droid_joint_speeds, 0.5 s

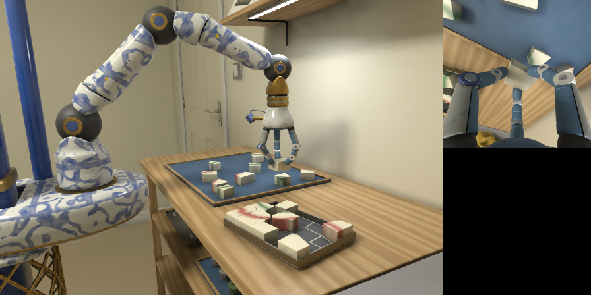R joints 18 38 -4 80 3 61 -22, 565 -189 98, 1 0 -100, 100 -1 1, 37, tips 0 -25 146, 24 14 146, -24 14 146. Torso joints 528. Base. Camera 64 -911 310, 40 89 -19, 91 -42 -4

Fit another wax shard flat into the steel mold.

[0.50, -0.12, 0.03, 0.27, -0.03, -0.16, -0.83, 0.84, 0.000, -0.002, 0.002, 0.000, 0.000, 0.000, 0.002, 0.002, 0.002, 0.000, 0.000, 0.000, 0.000]
